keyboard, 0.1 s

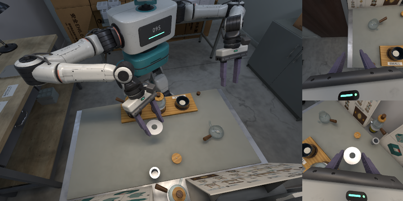R -9 530 271, 35 88 -31, -66 0 -75, 71. L 367 510 495, 14 89 -44, -96 0 -29, 57. Base. Camera 648, -4 79 61, 100 4 0

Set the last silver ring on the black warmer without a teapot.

R> d14 r3 w17 q2 x4 L> a8 f3 s19 e2
